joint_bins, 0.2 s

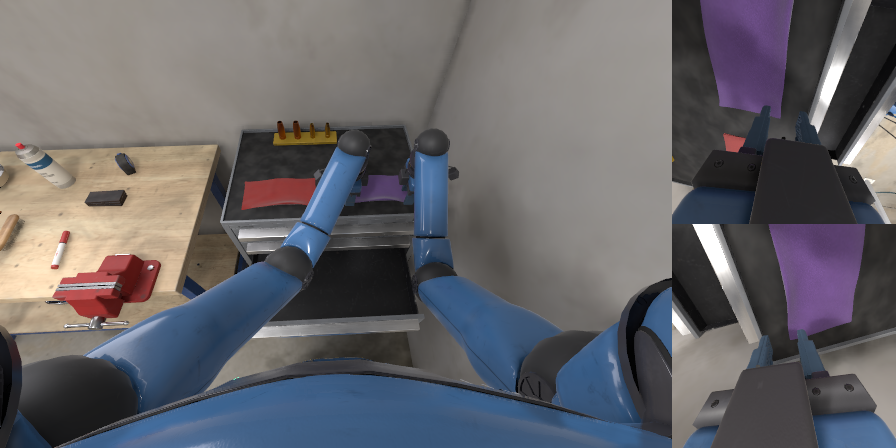R joints 4 29 93 0 -113 -92, 609 -251 1024, 14 -1 -99, 99 -3 15, 38. L joints -29 42 70 -4 -104 -63, 614 -69 1022, 14 0 -99, -99 3 -14, 38. Torso joints 744. Base. Camera 100 -3 1657, 54 -3 -84, -5 -100 0

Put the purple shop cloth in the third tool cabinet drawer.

128 128 129 128 128 128 104 128 128 129 128 128 128 104 128 128 128 128
